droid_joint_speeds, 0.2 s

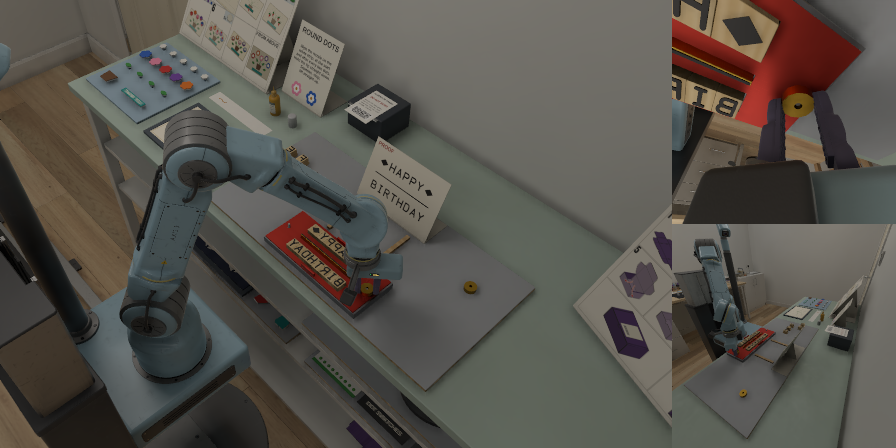R joints 45 15 10 120 -18 53 -89, 378 -243 46, 0 -1 -100, 67 -74 1, 24. Torso joints 343. Camera -190 -774 1087, 46 49 -74, 73 -68 0

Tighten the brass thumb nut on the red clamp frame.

[-0.34, 0.00, -0.35, -0.02, 0.14, 0.00, 1.79, 0.78, 0.000]
